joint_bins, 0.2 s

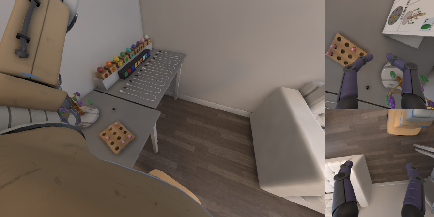R joints -22 139 31 113 -68 39 55, 340 -375 302, 0 0 -100, 0 100 0, 126, tips 0 -74 146, 0 74 147. L joints 124 26 105 118 43 27 62, 92 551 153, -25 -14 -96, -49 87 0, 30, tips 0 23 146, 0 -23 146. Torso joints 481. Base. Head 32 50. Camera 87 41 586, 54 34 -77, 53 -85 0

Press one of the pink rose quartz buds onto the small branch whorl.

128 128 128 128 128 128 128 255 128 128 128 128 128 128 141 143 138 127 122 134 195 61 128 128 128 128 128 128 127 128 128 128 128 128
